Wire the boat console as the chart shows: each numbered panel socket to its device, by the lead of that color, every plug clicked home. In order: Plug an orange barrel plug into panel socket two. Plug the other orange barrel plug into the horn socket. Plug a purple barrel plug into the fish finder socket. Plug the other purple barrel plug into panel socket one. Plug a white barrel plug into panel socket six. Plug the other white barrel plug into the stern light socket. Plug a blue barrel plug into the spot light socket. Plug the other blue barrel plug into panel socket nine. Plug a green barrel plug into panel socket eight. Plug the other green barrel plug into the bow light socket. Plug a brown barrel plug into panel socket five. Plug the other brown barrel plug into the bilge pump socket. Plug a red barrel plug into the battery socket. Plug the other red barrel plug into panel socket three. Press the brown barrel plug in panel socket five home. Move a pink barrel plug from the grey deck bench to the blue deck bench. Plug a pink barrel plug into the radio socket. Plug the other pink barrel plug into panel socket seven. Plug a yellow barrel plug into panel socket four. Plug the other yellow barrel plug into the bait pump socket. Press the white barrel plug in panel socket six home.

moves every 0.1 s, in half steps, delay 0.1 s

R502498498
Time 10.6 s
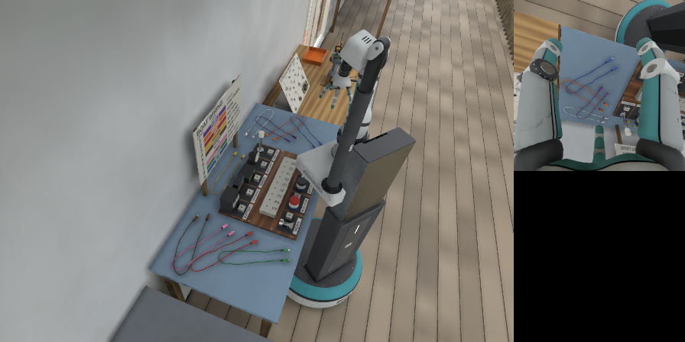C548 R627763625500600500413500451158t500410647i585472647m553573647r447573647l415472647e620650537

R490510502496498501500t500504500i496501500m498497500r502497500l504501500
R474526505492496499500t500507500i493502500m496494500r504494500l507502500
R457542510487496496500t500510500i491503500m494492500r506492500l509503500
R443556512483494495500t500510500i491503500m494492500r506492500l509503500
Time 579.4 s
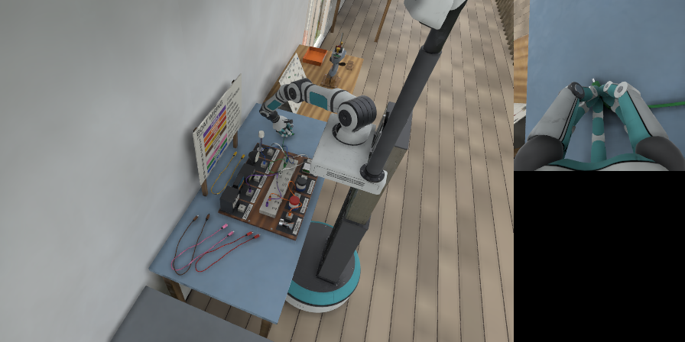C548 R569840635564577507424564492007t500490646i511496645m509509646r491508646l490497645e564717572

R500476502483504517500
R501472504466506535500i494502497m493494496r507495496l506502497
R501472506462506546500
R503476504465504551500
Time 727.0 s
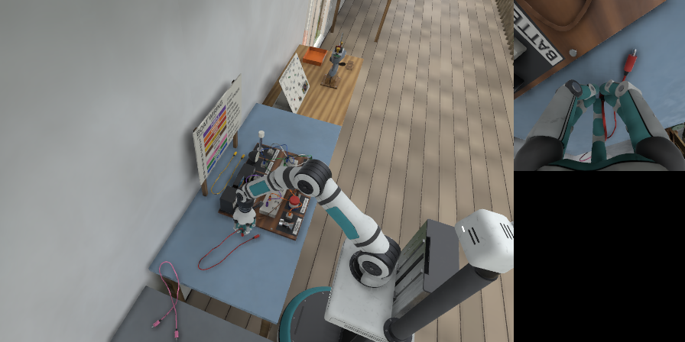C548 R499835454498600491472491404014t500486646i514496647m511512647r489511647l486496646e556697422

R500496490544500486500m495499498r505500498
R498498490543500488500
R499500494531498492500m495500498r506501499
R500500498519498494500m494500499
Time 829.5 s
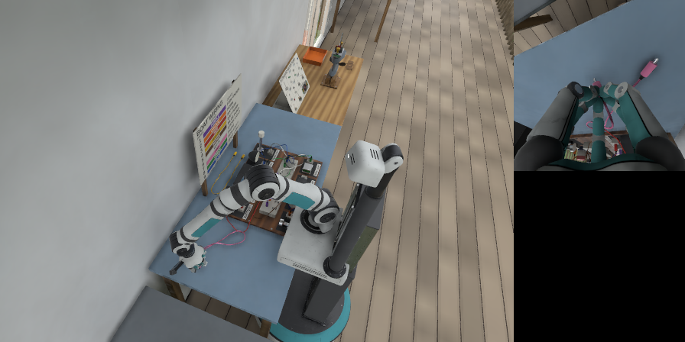C548 R451832408514596524504475597007t500490645i510498645m510509645r491509646l490496645e516706417

R519508480554470519500
R521510482548472518500
R516506487528482511500t500503499
R508502497511492504500i496501498
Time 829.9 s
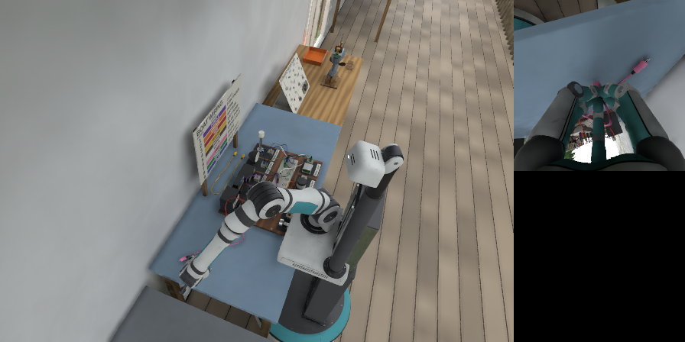C548 R453833406497583556493444582007t500490645i510497645m510508645r491509646l490496645e518709406

hold
R504498501500500500500
hold
hold
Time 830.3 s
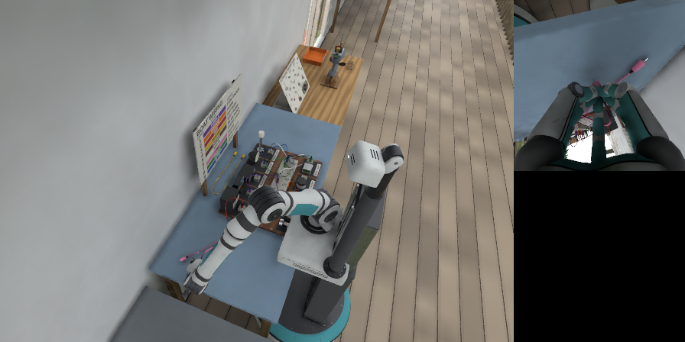C548 R453834405493580560491440579007t500490646i510497645m510508645r491509646l490496645e518710404

hold
R502500500
R503510495508500501500
R502518491517500503500l505502498
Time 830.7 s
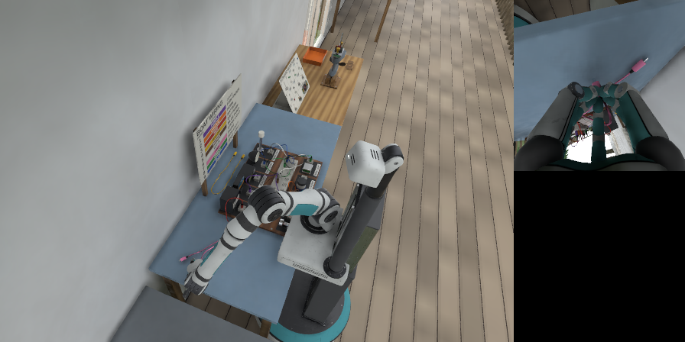C548 R453834405493580560491440579007t500490646i510497645m509509646r491509646l490496645e518710404

R502516489m494497497r506496497
R502508491500500500500l504502498
R505504493489500498500t500501499i498500499m496498498r504497497l503501498
R503504493481500497500t500498500i501499501m498500499r502499499l499499500
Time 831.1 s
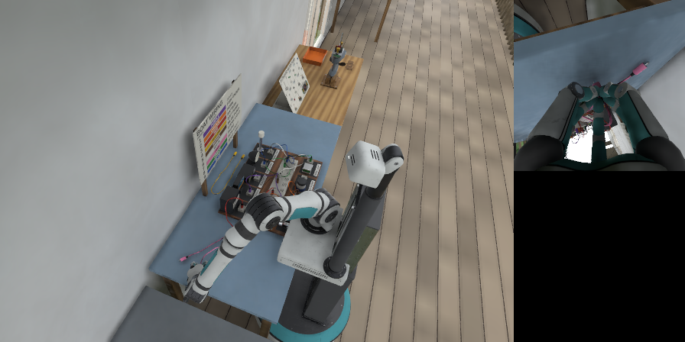C548 R453837403493576565492435575009t500490646i510497645m509511646r491510647l489497645e517714401

R504500497469500498500t500496501i503498502m499501500r501501500l497498501
R503496504458500495500
R503494508452500495500i502499501r502500499
R501494508450500495500m497499500
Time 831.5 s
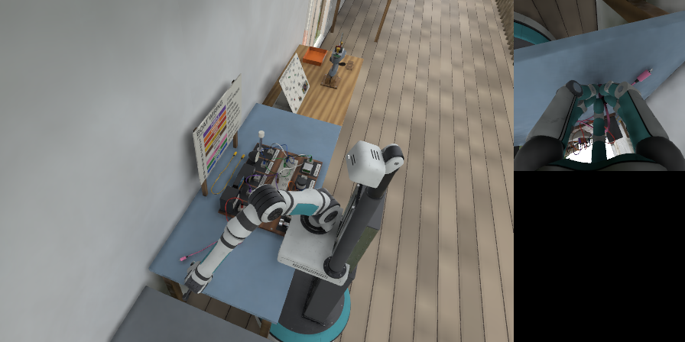C548 R454836401495589545490455589015t500486646i513496647m510513647r490512647l487495646e520705409

R501494508450500495500i501500500
R501494508452500495500m496498499r503500499
R502494510452500495500r504499499
R502496510450500495500
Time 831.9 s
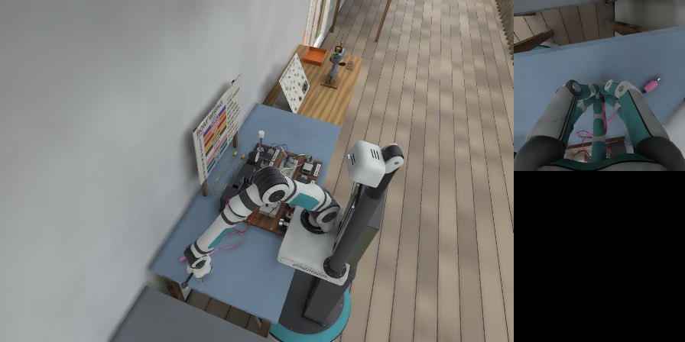C548 R454835401499599511489489599015t500486647i514496647m510512647r489512647l487495646e521699421

R502496512450500495500m496499499r505500499
R500496510455500496500m495499498r506500498
R499498506467502498500
R500500502479500498500m494500498r506500498
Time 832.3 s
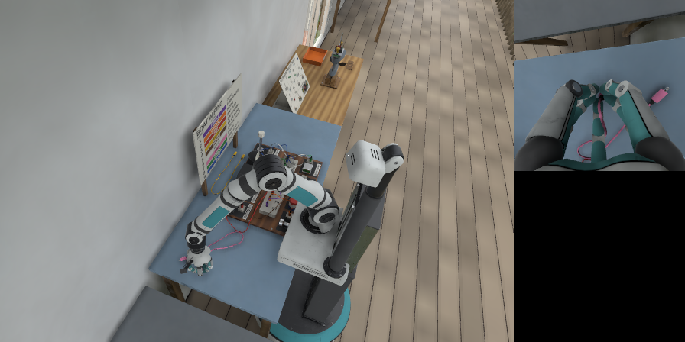C548 R454834402502598481489519597014t500486647i514496647m510511647r489511647l487495646e520698429

R502502502479500498500r507501499
R503502504475500498500
R503502506m496500499
R502502502500500500500m499500500r502500500
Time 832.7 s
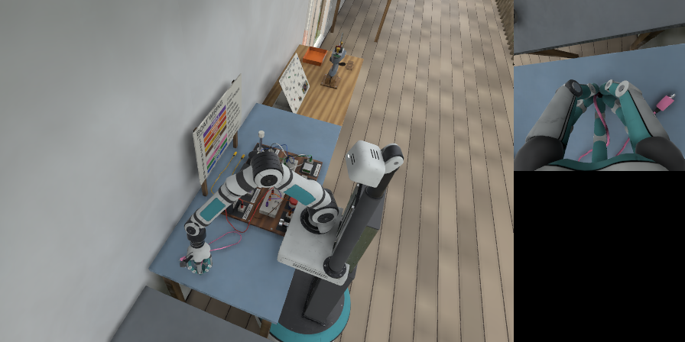C548 R453834402504593465489536593012t500485647i514496647m507511646r493512646l487495646e518699433

R504502499513500502500m501500500r499500500
R502502502521500502500
R503502504525500502500m501500500r498500500
R503502504523500504500t500502499
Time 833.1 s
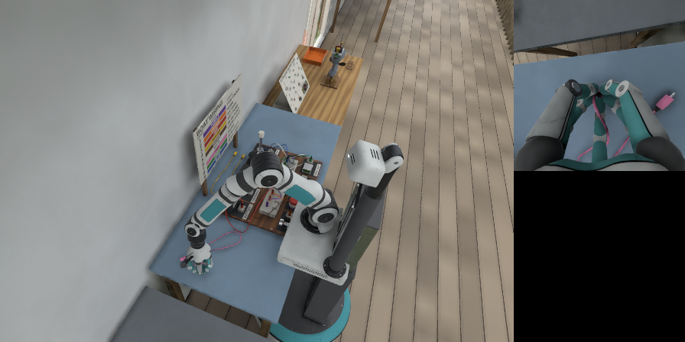C548 R453835403503596471489529595013t500485647i514496647m508511646r493512646l487495646e519699431

R500500502515500503500
R502498502t500501500
R502498502t500499500
Rt500499500
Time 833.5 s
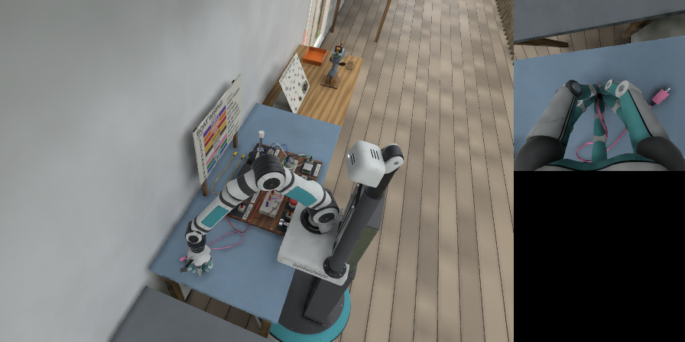C548 R453836403502598482489518598012t500486646i514496647m508512646r491512646l486495646e520699428

hold
hold
hold
hold
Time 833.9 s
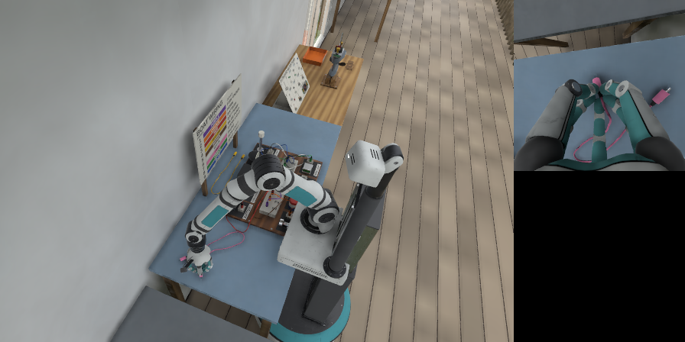C548 R453836403502598482489518598013t500485646i514496647m508512646r491512646l486495646e520699428

R503500504484500499500
R503500508467500496500
R502502512458500495500
R499502508458500495500
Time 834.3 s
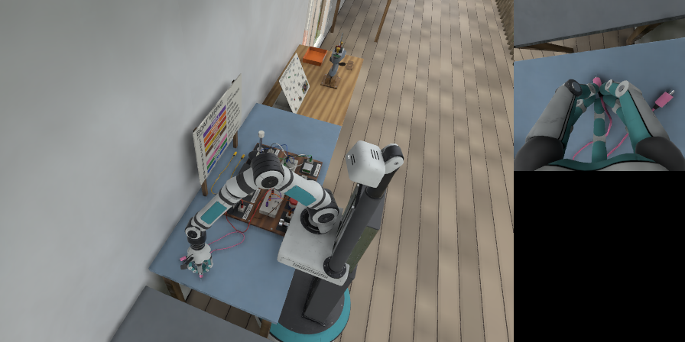C548 R454836404504594467489533594013t500485646i514496647m508512646r491512646l486495646e517700434

R499502506461500497500
R501502506463500497500t500501500i498500500m499499500r501499500l501501500
R501502506471502497500i498500500
R501500504482502499500t500504498i494502497m497495497r503495497l506502497
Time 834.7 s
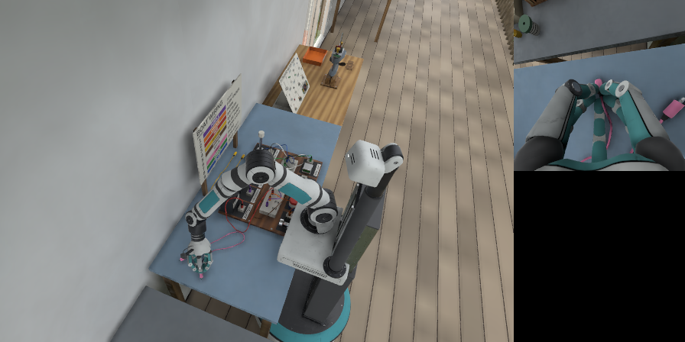C548 R453837404507583444490556582013t500485646i514496647m508512646r491512646l487495646e513705440

R502498502492500499500t500501500i499501500m499499500r501499500l501500500
Ri499501500m499499500r501499500l501500500
Rt500503498i495502497m497496497r503496497l505502497
Rt500501500i499500500m499499500r501499500l501500500
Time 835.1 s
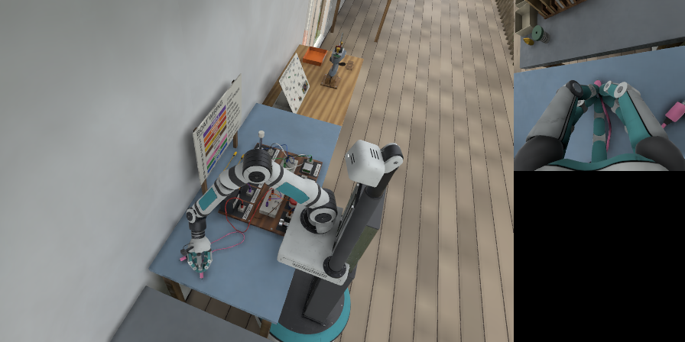C548 R453837404507578438491563577010t500487646i512496647m508510646r492511647l488496646e511707442

Rt500501500i498501499m499499499r502498499l501501499
Rt500504498i494502497m496495497r504495497l505502497
Rt500506497i491503495m494493495r506493495l508503496
Rt500499500i499500500m499500500r501500500l499500500
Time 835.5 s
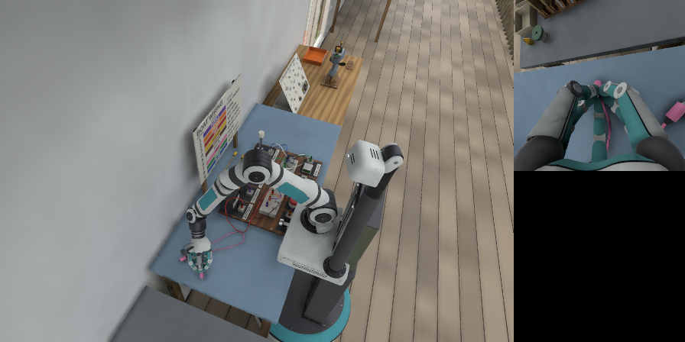C548 R453837404507578438491563577008t500488646i511496646m508510646r493510646l489496645e511707442

Rt500502499i496501498m497497498r503496498l503501499
Rt500504498i494502496m496495496r504494496l505502497
Rr505494496
hold
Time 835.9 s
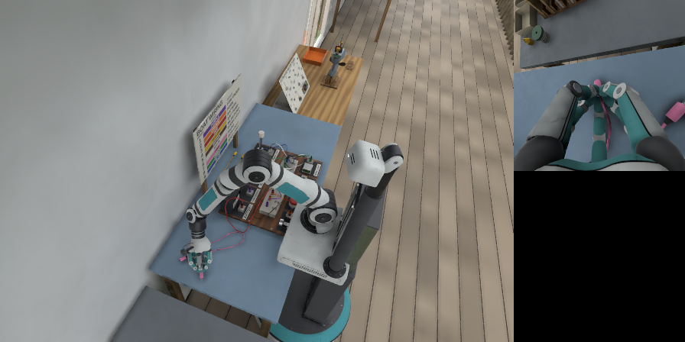C548 R453837404507578438491563577007t500488646i510497646m507509646r493509646l490497645e511707442

hold
R503492493513500502500
R506486487527500503500
R507484482533500504500
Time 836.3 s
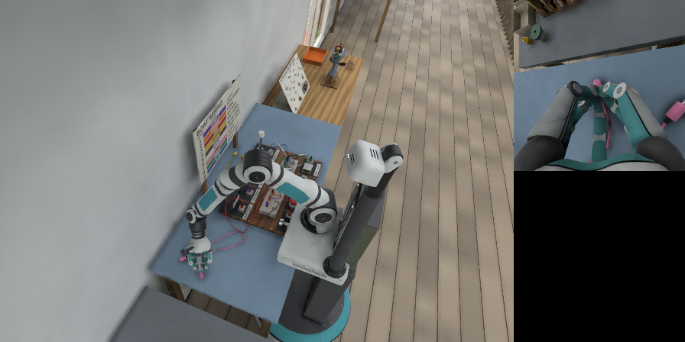C548 R453836403507582443491558581006t500489645i509497645m507509645r493509646l490497645e514704439

R505484481535500504500
R505486481537500503500
R506490479537500503500
R504494479535500504500
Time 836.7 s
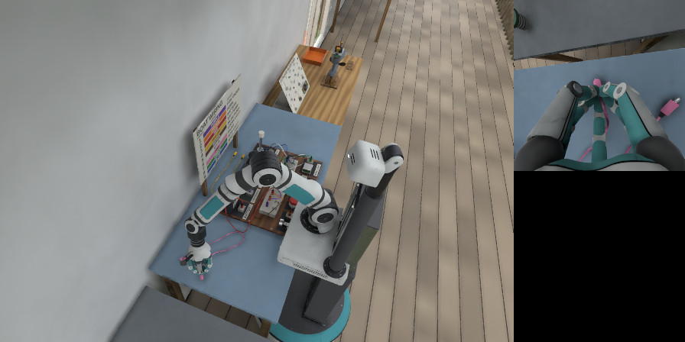C548 R454834400504594467490533594006t500489645i509497645m507509645r493509646l490497645e520698430

R504498479531500504500
R505500483527500505500
R504502487523500504500
R502502489519500503500
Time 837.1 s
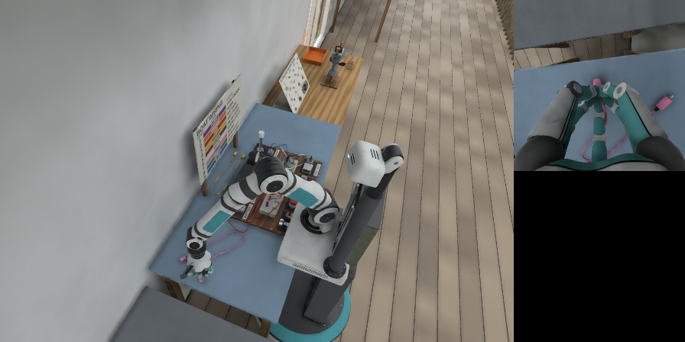C548 R454834396501599487489513599006t500489645i509497645m507509645r493509646l490497645e522698424

R503502493514500501500
R504500497508500501500
hold
Rt500504498i493501497m495495497r504494496l506502497
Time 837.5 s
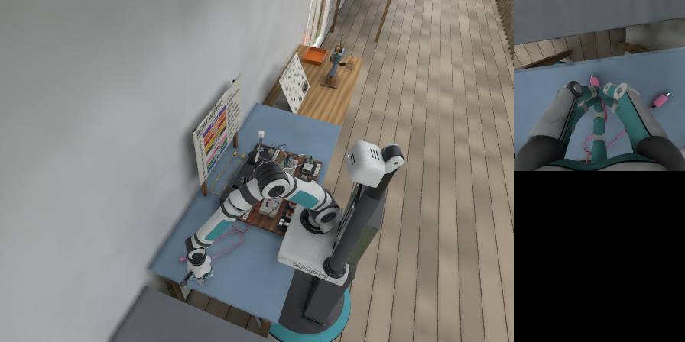C548 R454835395500600498489502599005t500489645i509498645m507508645r494508646l490497645e522699420

hold
Rt500503498i495501497m496497497r504495496l505502497
Ri495501497r504496497
Rt500502499i496501498m497498498r504497498l503501498
